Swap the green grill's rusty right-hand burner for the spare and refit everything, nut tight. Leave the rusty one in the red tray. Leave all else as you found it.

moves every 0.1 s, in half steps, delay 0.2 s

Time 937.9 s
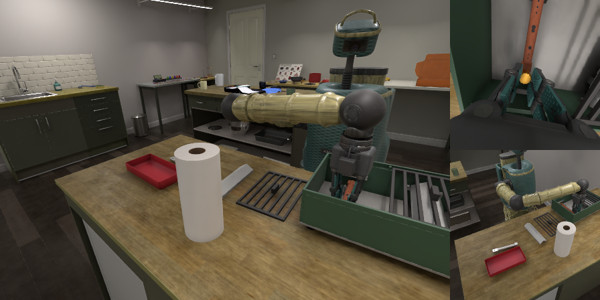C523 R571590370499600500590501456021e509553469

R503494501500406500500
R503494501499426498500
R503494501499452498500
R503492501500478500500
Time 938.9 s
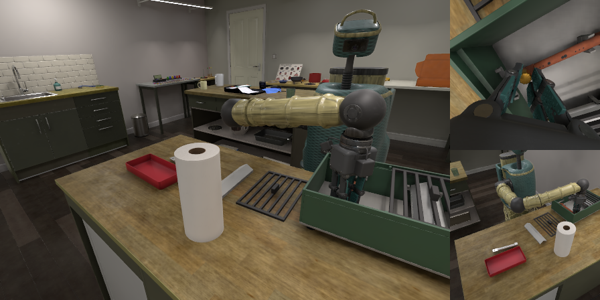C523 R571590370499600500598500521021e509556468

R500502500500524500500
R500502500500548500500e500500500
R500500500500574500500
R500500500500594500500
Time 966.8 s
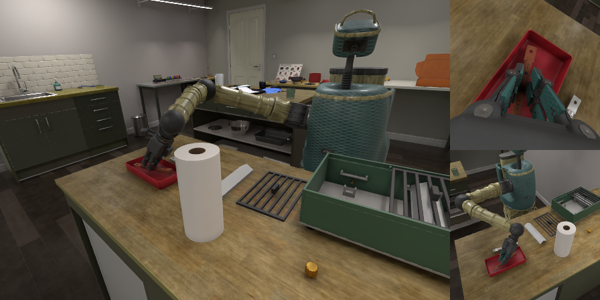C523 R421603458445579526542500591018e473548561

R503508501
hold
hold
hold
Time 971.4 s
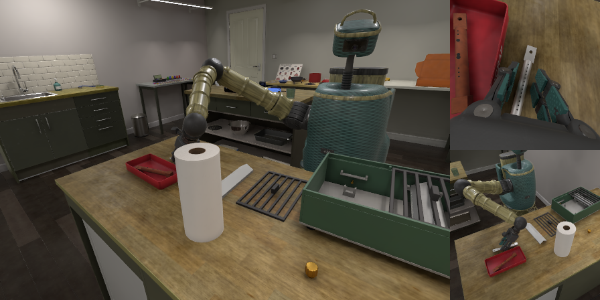C523 R449606474461579547576499565036e484522559

R502498499500500500500
R500498500
hold
hold
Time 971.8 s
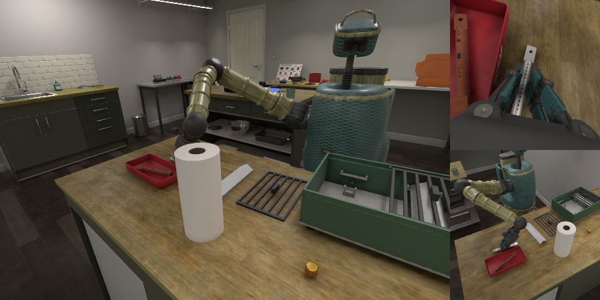C523 R449606474460579546576500565018e484522559

hold
R503488501
R503474501
R507450496500498500500
R515430490500496500500e526456500
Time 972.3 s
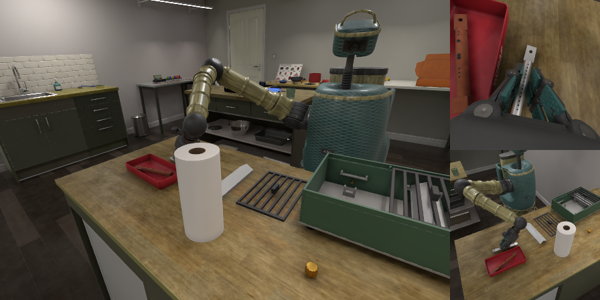C523 R449605474460579546576500565018e485521560

R530416480500490500500e542436494
R545410470500484500500
R557412463501478502500
R564420458500476500500
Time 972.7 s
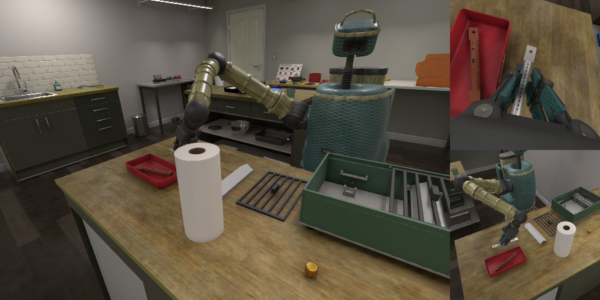C523 R453590471458579544572500569018e492510560

R569426455500474500500
R571428451500472500500
R575434451502472499500
R577438450502472499500
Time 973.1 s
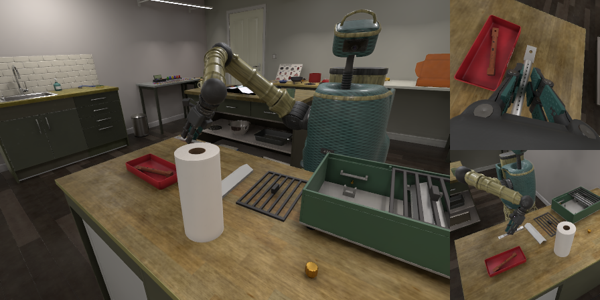C523 R469571460449579534556501583018e499502558

R578442447500470500500e525472484
R580444447499468498500e522476483
R580448447499468498500e526476481
R584450445500468500500
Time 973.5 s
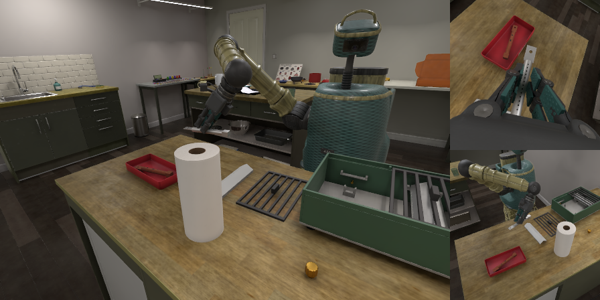C523 R485558449443579522536500593018e505495554

R584454442500468500500
R584458442500468500500
R585462444499466498500
R587464443499466498500e522486471
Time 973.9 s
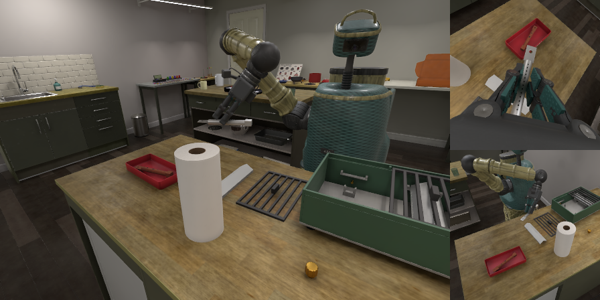C523 R501549439439579510516500599018e512489548

R589466442499466498500e520488468
R589472439500464500500e523488466
R589476439500464500500e524488463
R592480440499464498500e521492462
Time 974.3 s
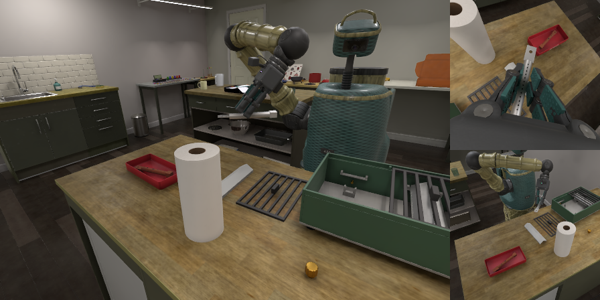C523 R519542426439579494490500600018e517486541

R592486440499464498500e520494461
R592492440499464498500e519496456
R594500439500464500500e517500453
R594508439500464500500e516504451
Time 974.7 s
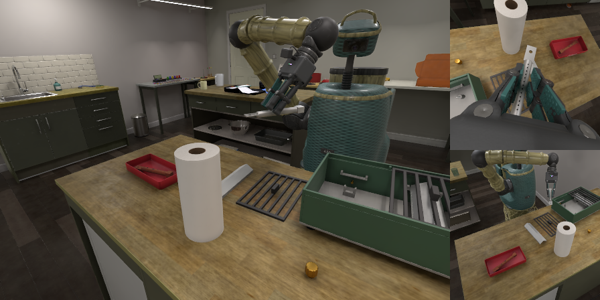C523 R541537412443579476461500592018e522484532

R589518439499464498500e513508451
R589528442499464498500
R585542444499466498500
R580556447499468498500
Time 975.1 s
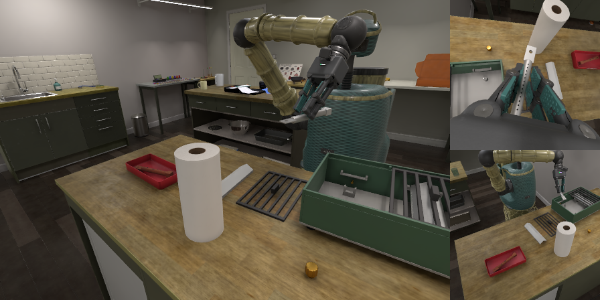C523 R559540400450579464441500581018e526485521

R570572454499472498500
R559584462499476498500
R545594470499480498500
R533600478500486500500
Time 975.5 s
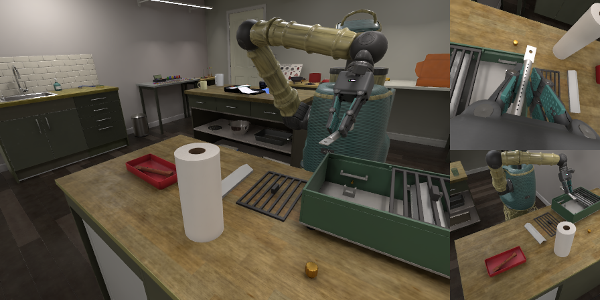C523 R576555388460579453424500565018e528489508

R522602486502490499500e493534452
R513596491e489534457
R507580496499496498500
R502560499
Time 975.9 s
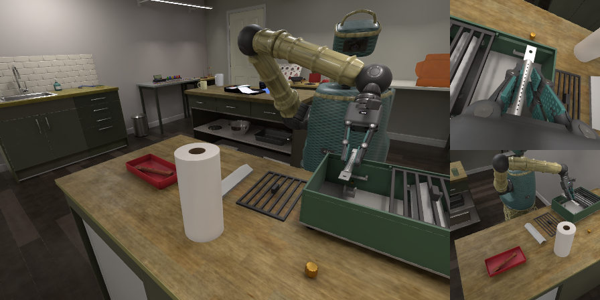C523 R582573385464579451419500559018e528495498

R501538502
R501524502
R500510500
R500502500
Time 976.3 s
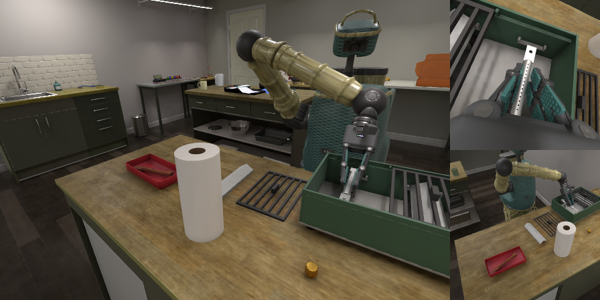C523 R582585384465579450418500558018e527498495

hold
hold
hold
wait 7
R498500501
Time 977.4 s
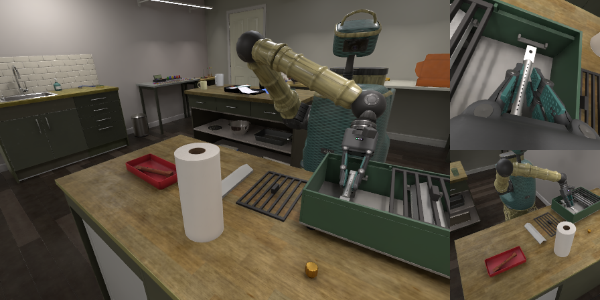C523 R582586384465579450418500558018e527498495

hold
R501500502
hold
hold
R500508500
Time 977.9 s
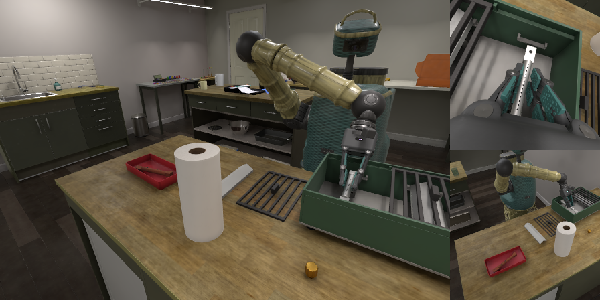C523 R582586385465579450418500558018e527498495

R501518502
R501526502
R501526502
R501524502
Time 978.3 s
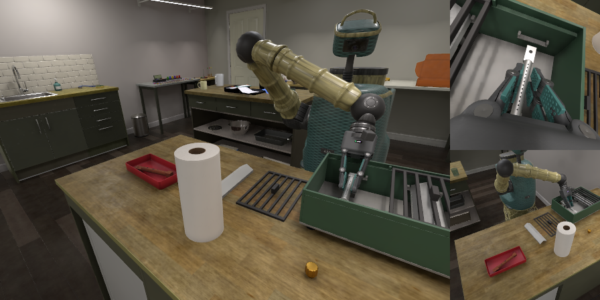C523 R582590385465579450418500558018e527499494

R500522500
R500520500
R500516500
R500508500
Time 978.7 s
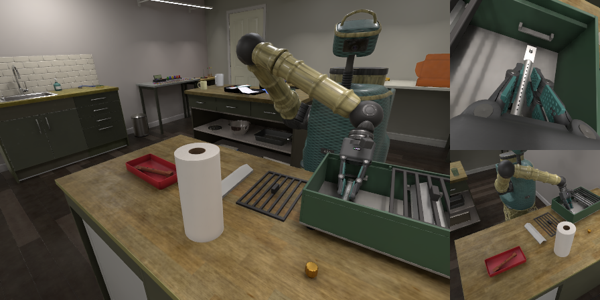C523 R582595385465579450418501558018e527501492

hold
R500506500
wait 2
R500502500500500500513
R503500501
hold
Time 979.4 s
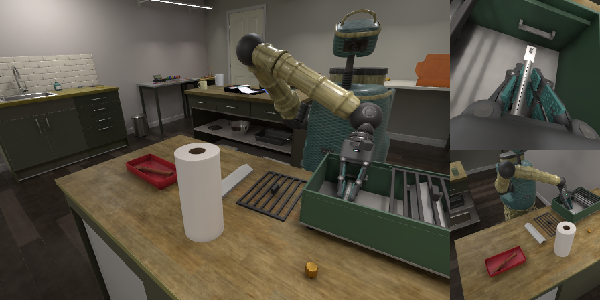C523 R582595385465579449418501558022e527501491

hold
R500498500
hold
hold
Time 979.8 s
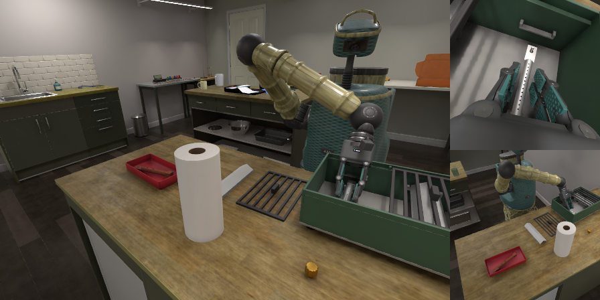C523 R583595385465579449418501558031e527501491

R500488500
R500476500
R499458498503498501500
R498448497505494504500
R493446490511480510500
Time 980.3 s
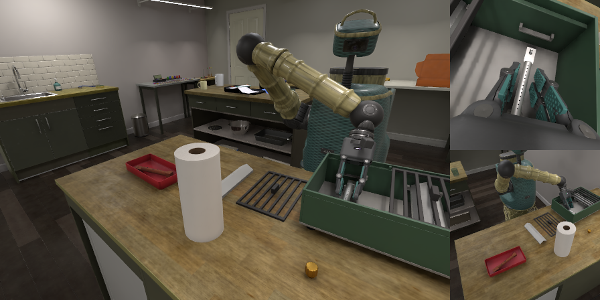C523 R582591385465579450418500558031e527499493

R486450483521466517500
R479456475529452522500
R476464470534442526500
R476468470534438526500
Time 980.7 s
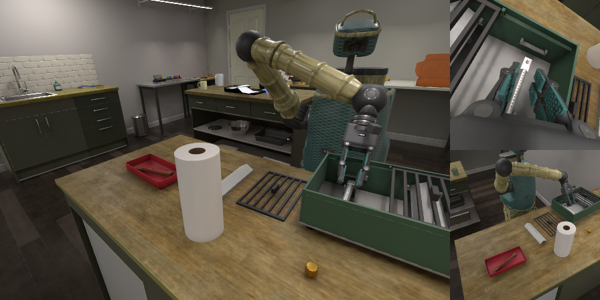C523 R580579381467582454408484536031e525498496

R476474470534436526500
R475478469533434524500
R475482469531432522500
R475484469530432521500
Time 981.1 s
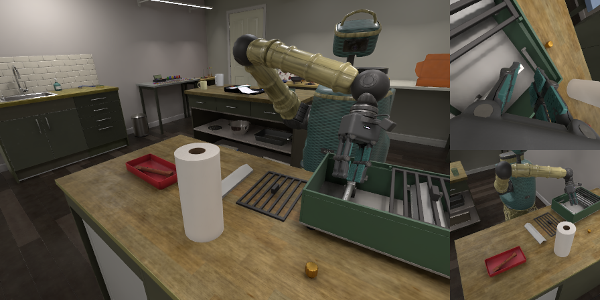C523 R575574376471587460407465491031e522503493

R475486469529430519500
R476488468528430517500
R474492467527430516500
R474494467526428514500
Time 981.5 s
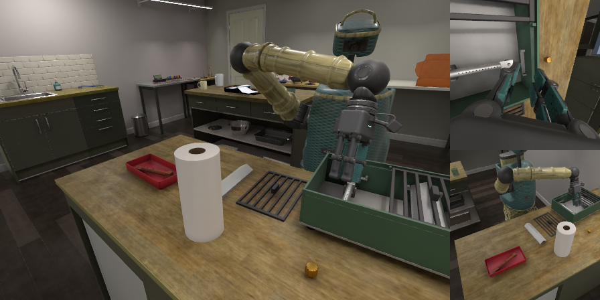C523 R568570368478592469435462434031e519510488

R474496467524428515500
R474496467523428514500
R474498467524428511500
R473502465522426507500
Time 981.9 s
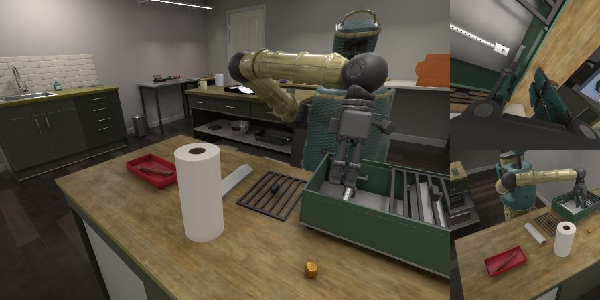C523 R563569361484596477483474405031e518518481

R471506466520426506500
R471510466519426507500
R471512464518424505500
R470516462517424503500
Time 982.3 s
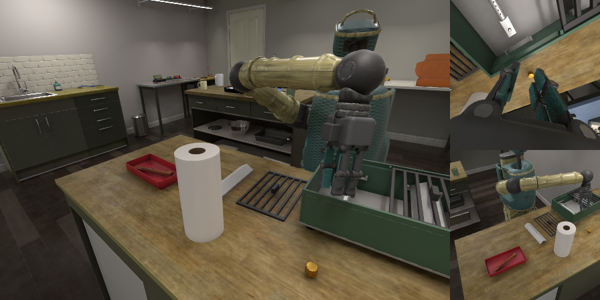C523 R556570354490598485536490407031e520527473

R470524462516426502500
R468530461514426500500
R466540460513428498500
R468550461511438498500
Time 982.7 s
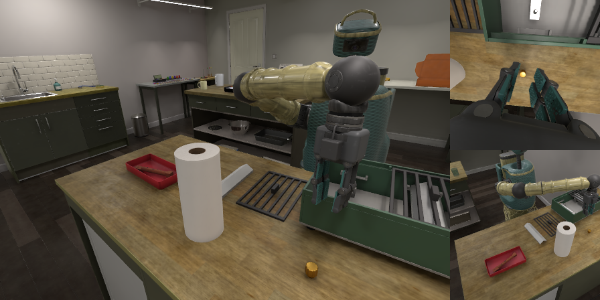C523 R549575346496600494580499440031e524537464

R471556464508450497500
R479554471503466498500
R484550479502480499500
R490536488501490502500
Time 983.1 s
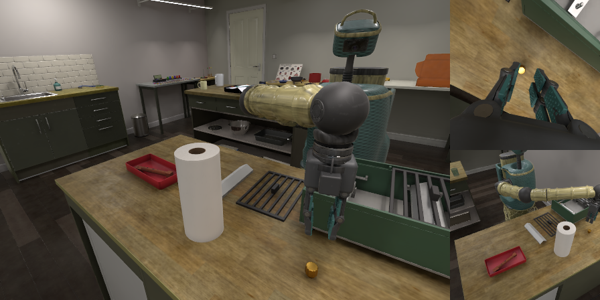C523 R543585339500600499596500472031e528547456

R495522492
R498510497
hold
hold
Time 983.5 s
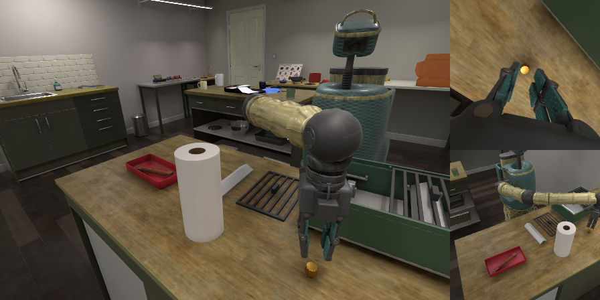C523 R542592336500600500598500479031e529551454

hold
hold
R500506500500500500503
R500516500
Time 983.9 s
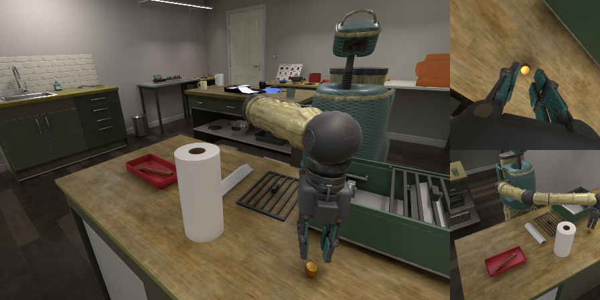C523 R541592336500600500598500478031e529551454

R500532500
R500542500
R500544500
R500536500499500498500
